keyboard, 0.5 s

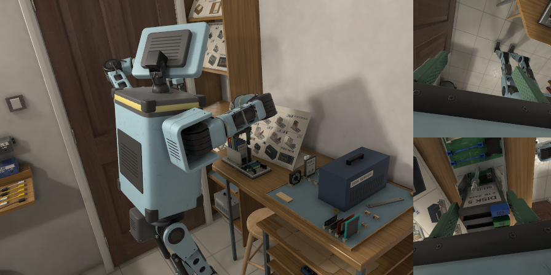R 107 674 1458, 1 100 0, -86 1 -52, 80. L -216 442 1670, 0 100 0, 58 0 -82, 110. Base. Camera 791, -4 39 92, 99 12 0

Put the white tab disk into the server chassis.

R> r21
